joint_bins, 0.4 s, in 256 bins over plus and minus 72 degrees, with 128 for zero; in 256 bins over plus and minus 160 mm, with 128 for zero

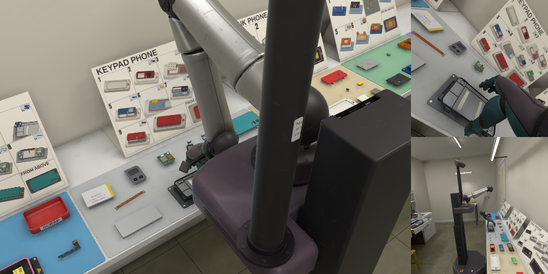R joints -3 72 -3 128 3 -56 -4, 386 0 42, -1 -10 -99, 100 5 -2, 94, tips 15 -8 124, 21 101 126, 4 101 126, -12 101 122, -28 101 104. Torso joints 877. Base. Camera -321 424 904, 64 -40 -66, -55 -84 -2

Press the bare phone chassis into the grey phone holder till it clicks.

128 124 128 131 128 130 128 251 128 128 128 128 128 128 128 128 128 128 128 128 128 128 128 128 128 128 128
